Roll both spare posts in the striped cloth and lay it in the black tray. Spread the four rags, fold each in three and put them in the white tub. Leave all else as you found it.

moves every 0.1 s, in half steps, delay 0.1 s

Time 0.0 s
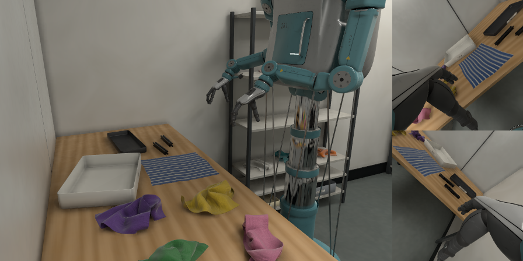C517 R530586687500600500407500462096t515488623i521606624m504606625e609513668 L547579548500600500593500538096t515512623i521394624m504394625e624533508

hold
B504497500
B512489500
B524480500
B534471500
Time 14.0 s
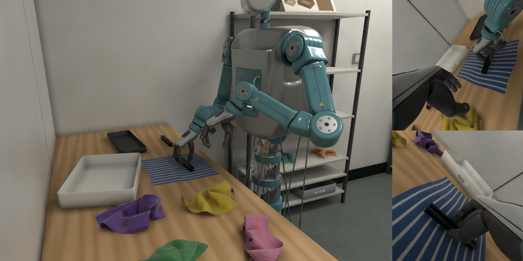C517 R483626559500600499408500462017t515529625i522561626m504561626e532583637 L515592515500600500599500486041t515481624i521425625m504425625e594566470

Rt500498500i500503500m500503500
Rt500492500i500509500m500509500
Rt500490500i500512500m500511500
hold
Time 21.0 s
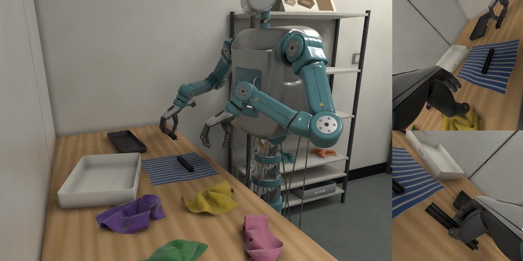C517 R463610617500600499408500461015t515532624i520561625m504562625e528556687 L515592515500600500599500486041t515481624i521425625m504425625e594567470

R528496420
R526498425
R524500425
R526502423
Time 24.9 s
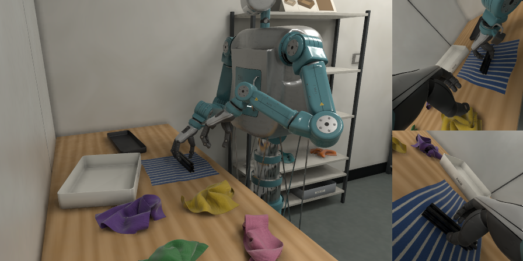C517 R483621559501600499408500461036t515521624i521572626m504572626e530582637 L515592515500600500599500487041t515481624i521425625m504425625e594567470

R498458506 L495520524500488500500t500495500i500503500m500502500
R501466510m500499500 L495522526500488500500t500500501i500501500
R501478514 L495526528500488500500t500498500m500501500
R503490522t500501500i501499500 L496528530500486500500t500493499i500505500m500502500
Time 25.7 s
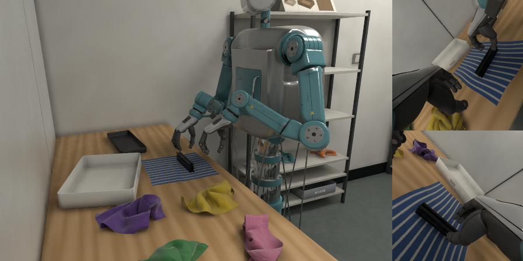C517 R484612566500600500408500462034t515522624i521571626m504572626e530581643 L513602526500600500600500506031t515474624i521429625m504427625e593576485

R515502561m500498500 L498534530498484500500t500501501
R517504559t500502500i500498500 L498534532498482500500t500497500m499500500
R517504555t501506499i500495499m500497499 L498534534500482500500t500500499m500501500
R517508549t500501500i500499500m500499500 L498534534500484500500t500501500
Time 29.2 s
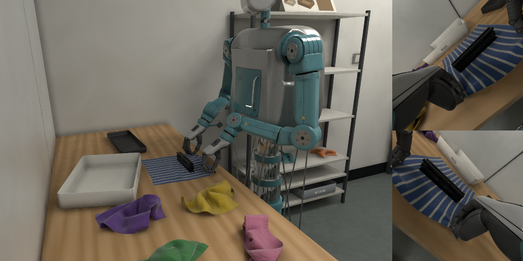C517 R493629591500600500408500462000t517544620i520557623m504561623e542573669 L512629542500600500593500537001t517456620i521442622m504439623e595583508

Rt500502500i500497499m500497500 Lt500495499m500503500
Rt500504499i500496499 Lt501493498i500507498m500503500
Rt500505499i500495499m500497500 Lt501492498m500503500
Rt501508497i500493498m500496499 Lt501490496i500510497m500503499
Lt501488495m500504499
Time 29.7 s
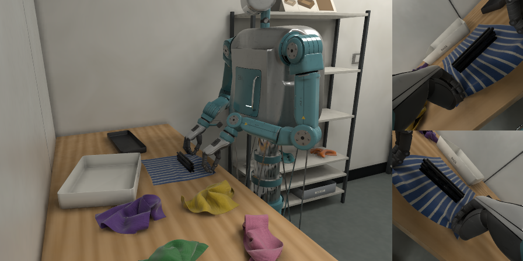C517 R493629591500600500408500462000t516545620i521554623m504557623e542573669 L512629542500600500593500537000t516456621i521443623m504443623e595583508

Rt502510496i499491497m500496499 Lt501487494i499512496
Rt502511495i499490496 Lt502486494i499513496m500503500
Rt502511496m500497500
Rt500491505i501502502m500503503 Lt502486494m500502499
Rt500497502i501500500m500503502 Lt502487495
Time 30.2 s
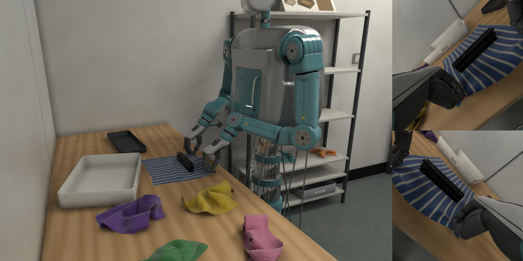C517 R493629591500600500408500462000t515547620i520554623m504553622e542573669 L512629542500600500593500537000t516456621i521443624m504446623e595583508

Rt501506498i500494498m500499500 Lt502489496i500511496m500501500
Rt500495501i500502501m500502501 Lt501490497i500510497
Rt500499502i500500501m500498501 Lt502485493i499514494m501503499
Ri500499502m500498502 Lt502483492i499515494m501504499
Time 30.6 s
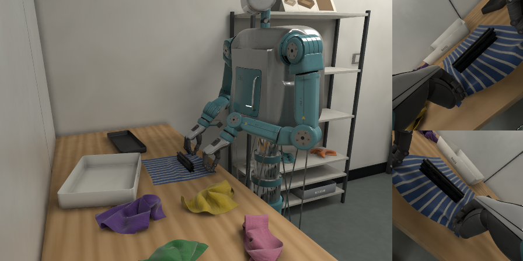C517 R493629591500600500408500462000t515544622i521554624m504554624e542573669 L512629542500600500593500537000t516456622i521444625m504447623e595583508

Ri500498501m500497501 Lt502482492
Rt500503501i500496501m500496501
Rt500505500i500495499m500495500 Li498515494m500504498
Ri500494499 Lt502482492m500505498
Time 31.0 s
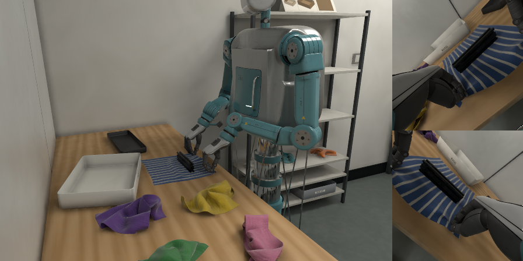C517 R493629591500600500408500462000t515542625i521553626m504551625e542573669 L512629542500600500593500537000t516455622i523444625m505447623e595583508

Rt501506498m500498499
Rt502517493i498488495m501495497 Li497516493
Rt503526488i498482492m501492495 Lt502481491
Rt504527487i498481491
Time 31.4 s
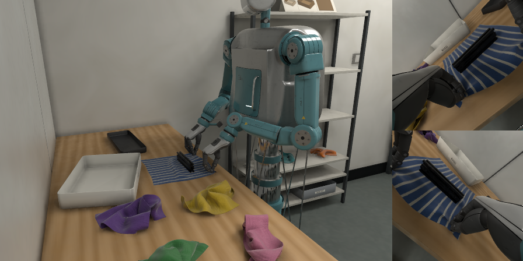C517 R493629591500600500408500462000t515544625i521551626m504548625e542573669 L512629542500600500593500537000t516455622i522444625m504447624e595583508

Rt504526488
Rm501492496 Lm500505498
hold
hold
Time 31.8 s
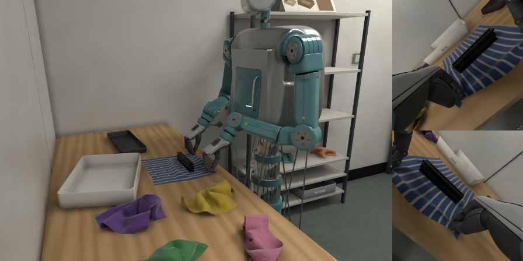C517 R493629591500600500408500462000t514546624i520551626m504548625e542573669 L512629542500600500593500537000t514455622i520444625m504447623e595583508

R500496500 L500496498
R500488500 L500488498
R496480498 L498480498i500517493
R496474498 L496476498
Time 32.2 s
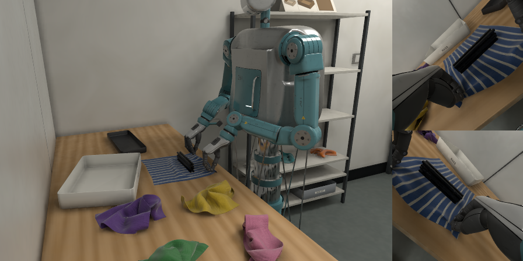C517 R493628591500600500408500462000t514545624i521551626m505547625e542573669 L512628542500600500593500537000t514455622i519444625m504447624e595583508

R494474496 L494474498
R492474496 L492472498
R488476495 L490474497
R486476495t501501499i500497499m499502500 L488478495
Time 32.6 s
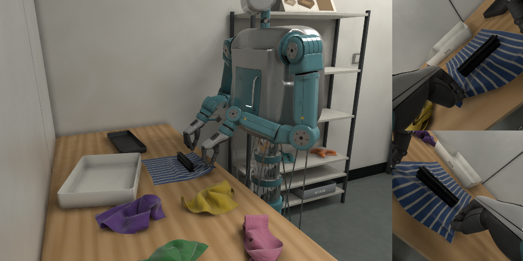C517 R491622591500600500407500462000t514545624i521551626m505547625e540573669 L510622541500600500593500537000t514455622i519444625m504447624e593583509

R488480495 L488480495
R488484495t500500499i501498499m499502500 L490484495
Rt500504498i500496498 L494490496
Rt500501499i500498499m499501500
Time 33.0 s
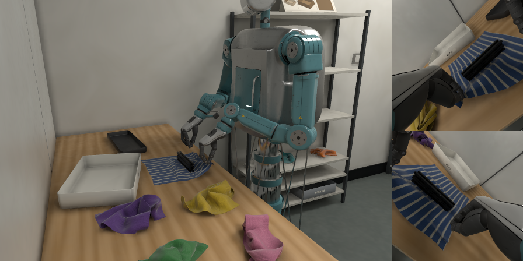C517 R488618590500600500407500462000t515543624i522552626m504549625e538573668 L508618540500600500593500537000t514455622i519444625m504447624e591584509

R500500500t500502499i500497499
Rt500502499i500497499
hold
R502502500t500500499i500499500m500502501
R504506500t500492500i500507501m500509501
R506510500t500482501i501518502m500515501
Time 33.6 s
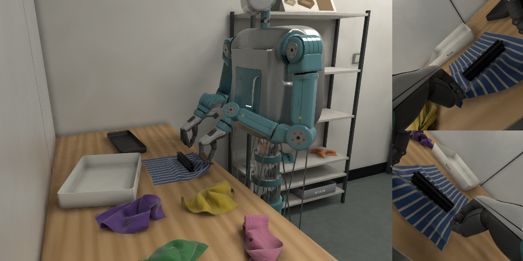C517 R488618590500600500408500462000t514543623i522552626m503550625e537573668 L508618540500600500593500537000t514455622i519444625m504447624e591584509

R506510500t500481501i500517500m500517501
R508512502i499513499m501513500
R508514502
R506516500t501498500i499502499
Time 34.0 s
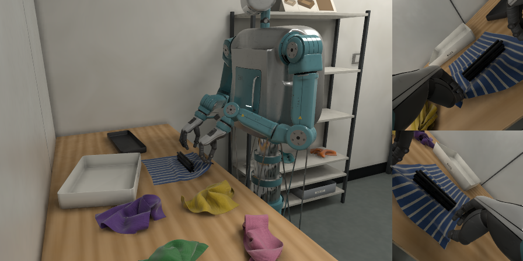C517 R490620590500600500408500462028t514525624i522568626m503567626e539573668 L508618540500600500593500537000t514455622i519444625m504447624e591584509

R504516500
R504516500t501501500i500499500
R504514500
R504512500
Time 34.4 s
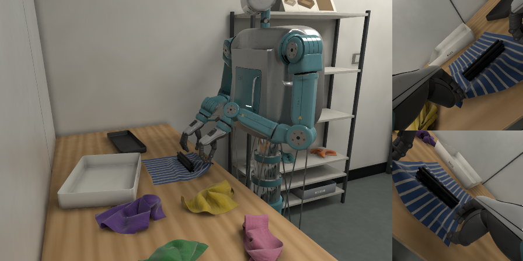C517 R491623590500600500408500462032t515523624i521570625m504570626e540574668 L508618540500600500593500537000t514455622i519444625m504447624e591584509

R502512500
R502512500
R500512498
R500510498
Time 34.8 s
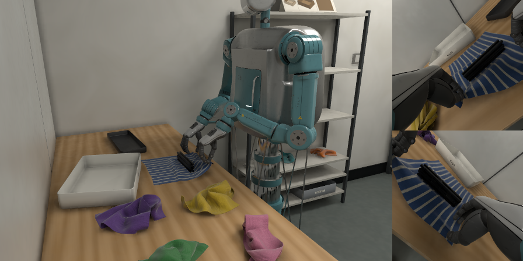C517 R491626590500600500408500462031t515524624i521570626m504570626e541574668 L508618540500600500593500537000t514455622i519444625m504447624e591584509

R500510500
R500510502
R500512500
R500510500
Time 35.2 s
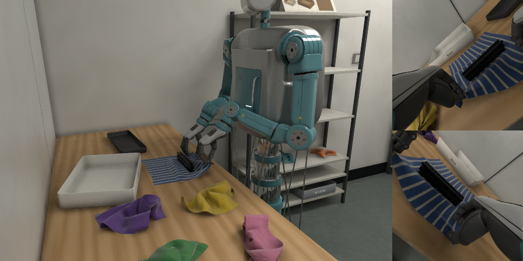C517 R492628590500600500408500462031t515524624i521570626m504570626e541574667 L508618540500600500593500537000t514455622i519444625m504447624e591584509

hold
Ri500501500
Rt500501500i500499500m500498500
Rt500503500i500497500
Rt501507499i500495499m500498499
Rt501510498i500493498m500497499
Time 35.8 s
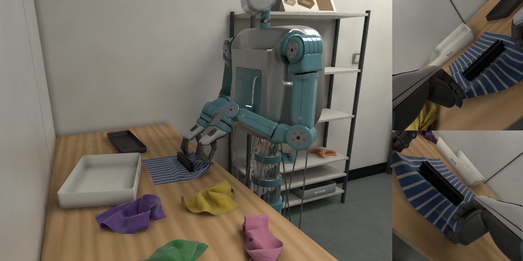C517 R491629589500600499408500462029t515525624i521568625m504569625e542574667 L508618540500600500593500537000t514455622i519444625m504447624e591584509

Rt501510498i499493498m500497499
hold
Rt500506498i500496499m500497499
Rt500507498i500495499m500496500
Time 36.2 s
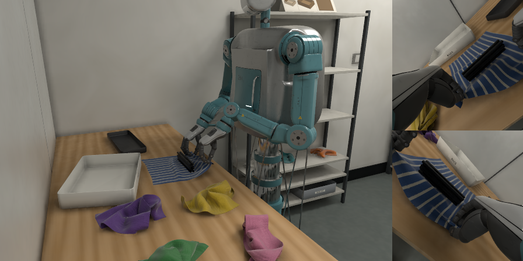C517 R491629589500600500408500462013t516535622i521561623m504566624e542574667 L508618540500600500593500537000t514455622i519444625m504447624e591584509

Rt500509497i500494498m500495499
Rt501510497i500493498m500495499
Rt501509497i500493498m500495499
R500500500
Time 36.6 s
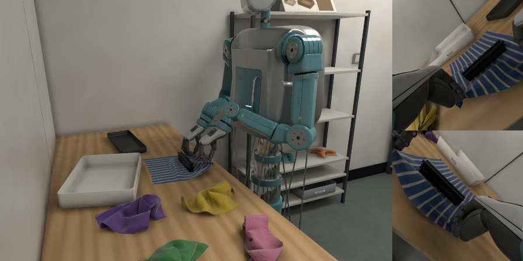C517 R492629589500600500408500462001t516542620i521556622m504560623e542574667 L508618540500600500593500537000t514455622i519444625m504447624e591584509

Rt501510497i499492498m500496500
Ri499491497
Rt501512495i499490496m500496499
Ri500489496
Rt502514495i500488496m500496499
Rt502515494i499487496
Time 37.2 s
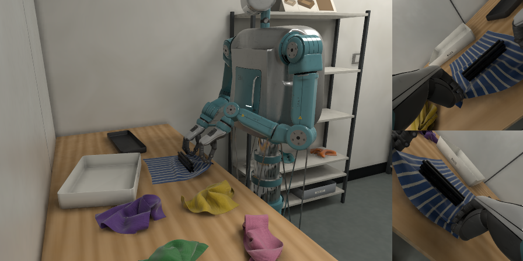C517 R492629589500600500408500462000t516543621i521555623m504556623e542574667 L508618540500600500593500537000t514455622i519444625m504447624e591584509

Rt502516493m500496499
Rt502517493i498486495m500495499
hold
Rt503518492i500486494m500495498
Rt503519492i500485494
Rm501495498
hold
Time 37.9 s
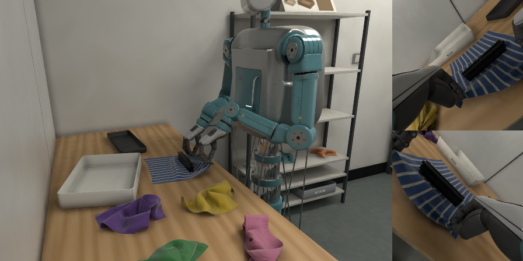C517 R491629589500600500408500462000t515543622i522553624m504554624e542574667 L508618540500600500593500537000t514455622i519444625m504447624e591584509

Rt503519492i498485494m501494498
hold
R500498500t503520491m500494497 L498500500
R500488500i499485493m500493497
R496478500t504521491e488496505
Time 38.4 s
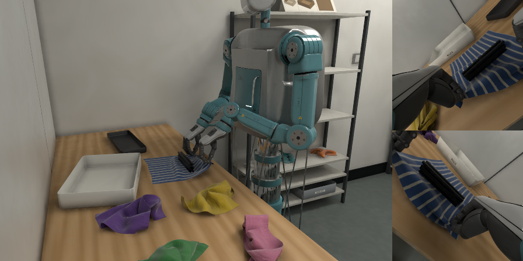C517 R491629589500600500408500462000t514542623i520553625m505553624e542574667 L508618540500600500593500537000t514455622i519444625m504447624e591584509

R494474498i500484493
R494474498 L498500498
R492472496 L496500498
R488474497t504521490 L494498498
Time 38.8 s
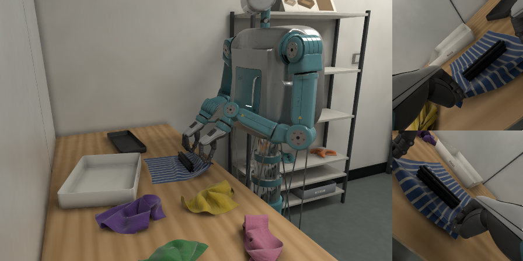C517 R491625589500600500408500462000t514543623i520553625m504554625e540574668 L508618540500600500593500537000t514455622i519444625m504447624e591583509

R484476495 L492496496
R480478493m500492496 L486494493
R475478489 L477490489
R471482487 L473490487
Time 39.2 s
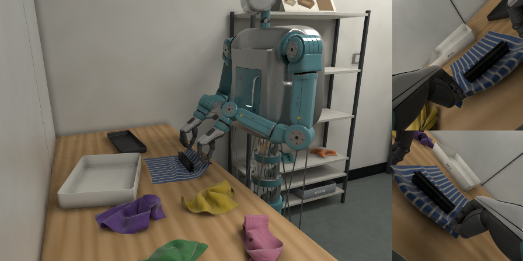C517 R487619588501600500407500462000t514543623i521552625m504554625e537574666 L506617539500600500593500537000t514455622i519444625m504447624e589583509

R469488488t504521490 L473492487
R471492489 L473496489e474498493
R473496489 L473498489
R476500491i499484492 L478502491
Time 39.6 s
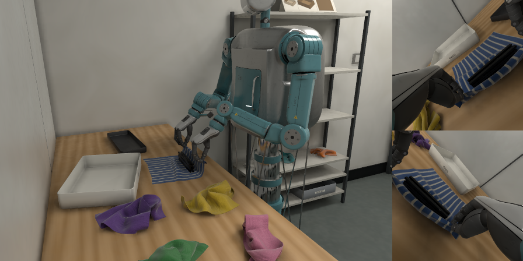C517 R481616586500600500408500462000t514543623i521552625m503553624e532575663 L500615537500600500593500537000t514455622i519444625m504447624e584583508

R478502491 L480502491
R480504491 L480502491
R480504491 L480502493
R484504493i503483493 L482504493
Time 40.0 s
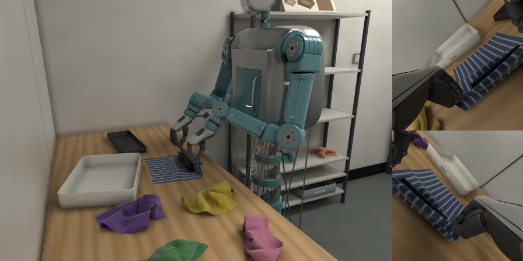C517 R477616584500600500408500462000t512542623i517553625m503553624e529576660 L496616535500600500593500537000t514455622i519444625m504447624e580583507

R486504495 L486506493
R490504497 L490504495
R494502498
hold
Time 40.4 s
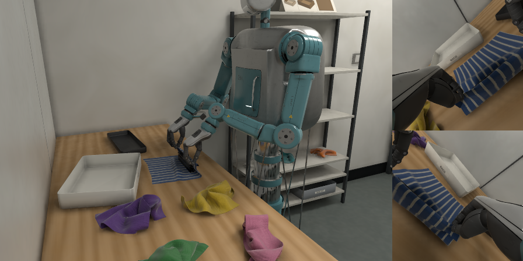C517 R473617583500600500408500462000t513542623i517553625m503553624e527576658 L492617534500600500593500537000t514455622i519444625m504447624e578582507

hold
hold
L500502500
hold
hold
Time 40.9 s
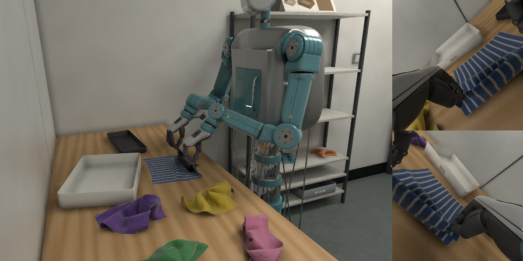C517 R473617583500600500408500462000t513542623i517553625m503553624e527576658 L492617534500600500593500537000t514455622i519444625m504447624e578582507

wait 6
R494500498 L496500496
R490500497 L492500494
R486502497 L488500493
R484502497 L486502493
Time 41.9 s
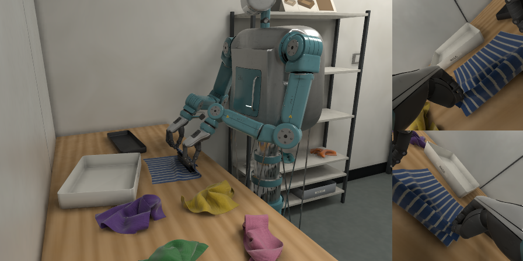C517 R473617582500600500408500462000t513542623i517553625m503553624e526576658 L492617533500600500593500537000t514455622i519444625m504447624e578582507

R484502497 L485504491
R484504495 L485504491
R484506495t505523490 L483504491
R484506495 L486506493
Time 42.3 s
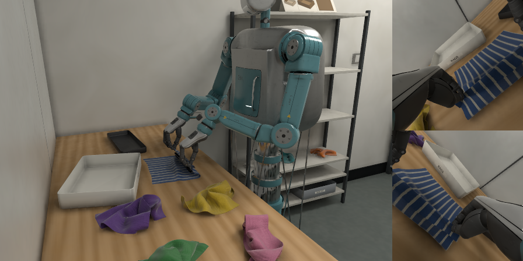C517 R469617582501600500408500462000t513542623i517553625m503553624e524576656 L489618532500600500593500537000t514455622i519444625m504447624e576582507

R486508497 L486508493
R486508497 L488508493
R488508497 L490508495
R490508497 L492508496
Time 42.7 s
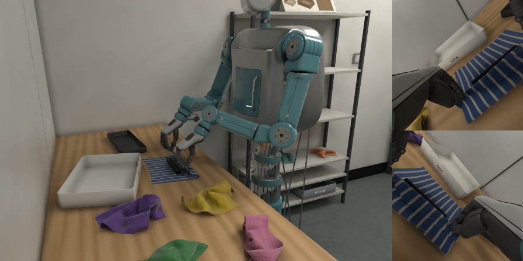C517 R466619581501600500408500462000t513542623i517553625m503553624e523576655 L486619530500600500593500537000t514455622i519444625m504447624e573581507

L494506496
hold
R500500500
hold
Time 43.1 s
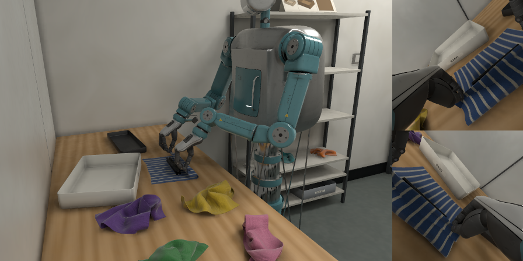C517 R465620580500600500408500462000t513542623i517553625m503553624e522577654 L484620529500600500593500537000t514455622i519444625m504447624e573581507

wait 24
R496500498 L496500498
R492500496 L492500496
R488500495e488496497 L488500495
R486500495e486496497 L488502495
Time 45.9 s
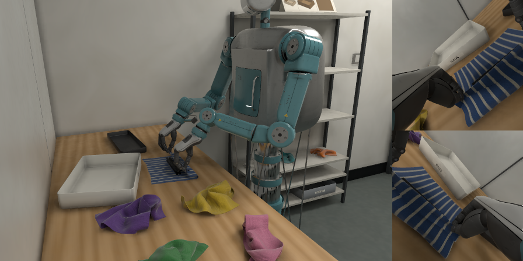C517 R464620580500600500408500462000t513542623i517553625m503553624e522577653 L483620529500600500593500537000t514455622i519444625m504447624e572581507

R486502495 L486502495
R486502495 L486502493
R484502493 L486502493
R484502493 L486504493
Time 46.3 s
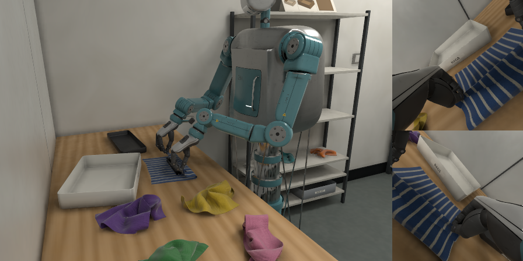C517 R461621578500600500408500462000t513542623i517553625m503553624e519576652 L480621528500600500593500537000t514455622i519444625m504447624e570580507

R484504495 L484504493
R484506495 L482504493
R484508495 L484508493
R486510495 L486510493
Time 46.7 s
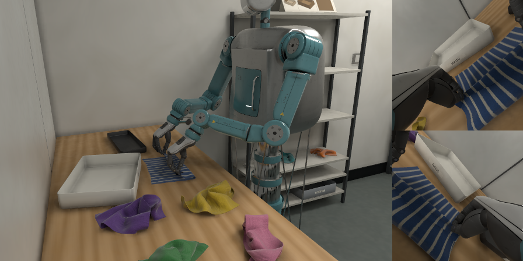C517 R457622577500600500408500462000t513542623i517553625m503553624e517576650 L477622526500600500593500537000t514455622i519444625m504447624e567580507

R490510495 L488510495
R492510496 L490510497
R494510498 L494512496
R494512498 L496512498
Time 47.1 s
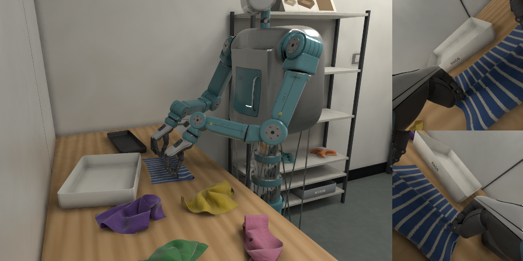C517 R455624576501600500408500462000t513542623i517553625m503553624e516576648 L474624525500600500593500537000t514455622i519444625m504447624e565579507

R496512498 L498512498
R498512500 L500512498
L500508500
L500504500
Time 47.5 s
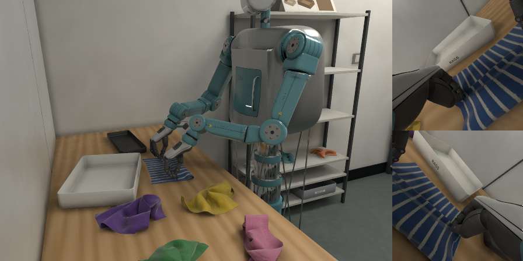C517 R454626576500600500408500462000t513542623i517553625m503553624e516576647 L474626525500600500593500537000t514455622i519444625m504447624e565579507

hold
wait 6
Ri502483492
hold
hold
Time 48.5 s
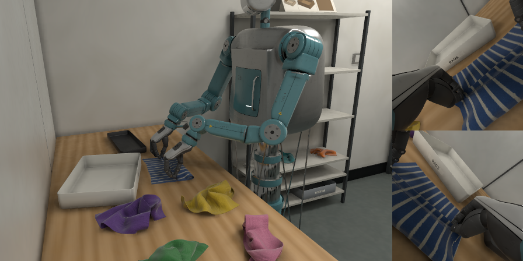C517 R454626576500600500408500462000t514542623i522552625m503552624e516576647 L474626525500600500593500537000t514455622i519444625m504447624e565579507

Ri496485493
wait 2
R498502500t502521490i495488494m501494497 L498500498t504482492i501516493
R496502498t501513495i495493497m501498499 Lt503491496i501510496m501501499
R498500498t500496500i497504500m501507501 Lt501506501i501498499m500493501
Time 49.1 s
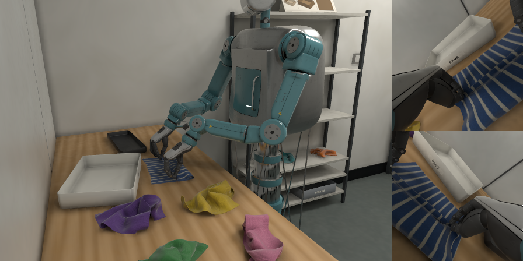C517 R454626576500600500408500462000t515543623i524551625m504552624e516576647 L474626525500600500593500537000t515456622i520444625m504447624e565579507

R500498500t500494501i498505500m500505501 L498498500t500509502i500498500m500495501e496498494
Rt502488501i499511500m500509501 Lt500516502i500491500m500489501
R500498500t501493501i499507501m500503501 L500496500t500509502i500495501m500496501
R500496500t500492500i500508500m500506500 Lt500509501i500493501m500493501
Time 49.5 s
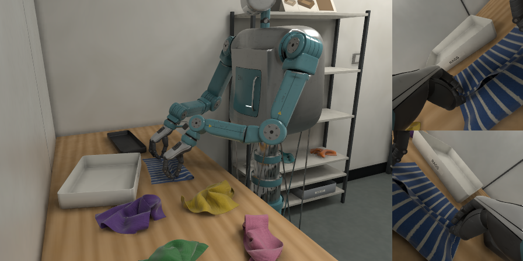C517 R454626576500600500408500462009t515535624i521559625m504560625e516576647 L473626525500600500593500537012t515466624i521440625m504439625e564579506

Rt500494500i500505500m500505500 Lt500504500
Rt500496500 L500500500m500497500
Li500499500
hold
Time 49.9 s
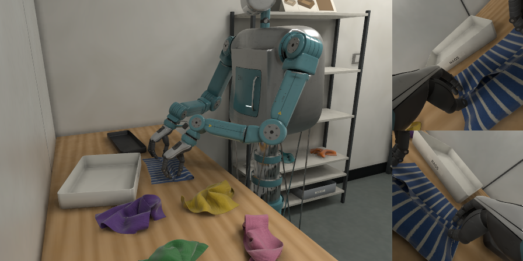C517 R454626576500600500408500462021t515529624i521565625m504565625e516576647 L473626525500600500593500537022t515472624i521435626m504435625e564579506

R500498500t500499500i500501500m500501500 L500498500
R498492498 L498494500i500499500
R496486498t500498500i500502500m500501500 L496488498t500501500m500499500
R496482500m500501500 L496484498
R496478500t500498500i500502500m500502500 L498480496t500502500i500499500m500498500
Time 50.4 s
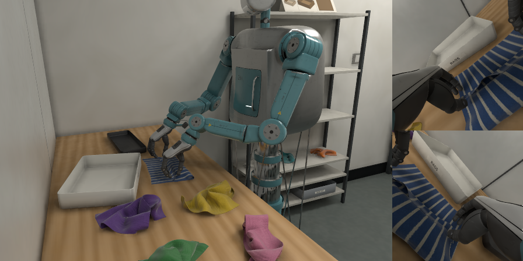C517 R454625576500600500408500462023t515528624i521566625m504566625e515576647 L473625525500600500593500537022t515472624i521434626m504435625e564579506

R496476500 L498478496t500501500m500499500
R498476500t500497500i500503500m500503500 L500474494t500501500m500499500
R500478500498500502500 L504470494500508500500i500499500
R504476498498500504500t500497500m500503500 L509464487500518500500e502490454
